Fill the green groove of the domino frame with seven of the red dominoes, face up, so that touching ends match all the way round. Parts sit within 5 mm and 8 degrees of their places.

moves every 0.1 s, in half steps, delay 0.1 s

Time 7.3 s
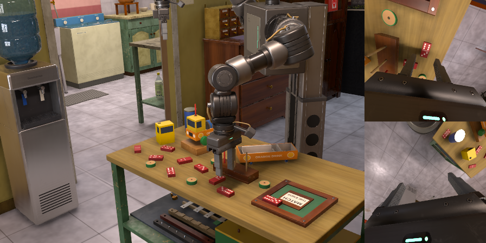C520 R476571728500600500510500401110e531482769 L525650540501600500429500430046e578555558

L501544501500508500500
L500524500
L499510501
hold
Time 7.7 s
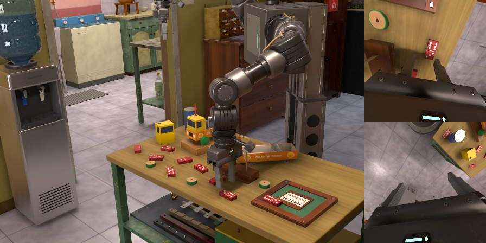C520 R475571728500600500510500401110e531482769 L525658540501600500426501433046e576561558

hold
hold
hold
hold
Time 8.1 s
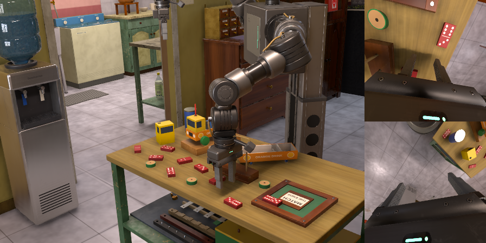C520 R476571728500600500510500401110e531482768 L525658540501600500426501433046e576561558

L501492496
L504486487500502503500
L505488472
L510496456500502500500
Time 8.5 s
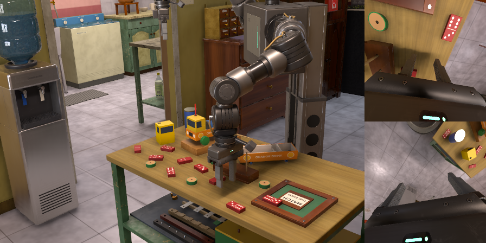C520 R475571728500600500510500401110e531482768 L526657539500600500425500434046e577560558

L514506443499504499500
L512516439
L508526458500502500500
L503530480
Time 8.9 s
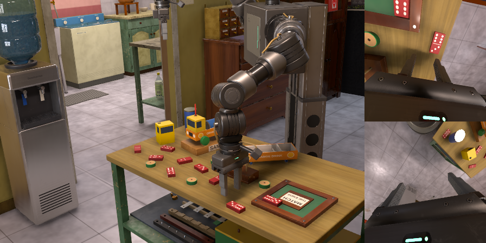C520 R476571728500600500510500401110e531482769 L528659526500600500424500435046e574561558

L501526496
L501518499
L500510500
L500508500500500500460
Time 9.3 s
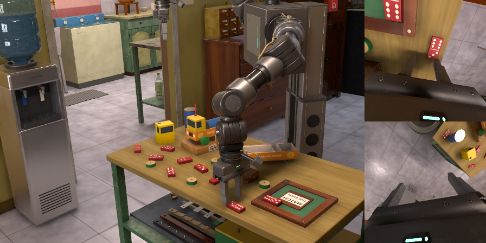C520 R476571728500600500510500401110e531482769 L528663525500600500424500436046e571564559

L500508500500500500460
L500510500501500499460
L500510500501500499460
L503510500501502499473
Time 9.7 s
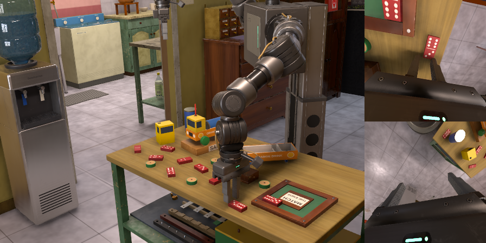C520 R476571728500600500510500401110e531482768 L528663525499600499424499435020e572564559

L503510500
hold
hold
hold
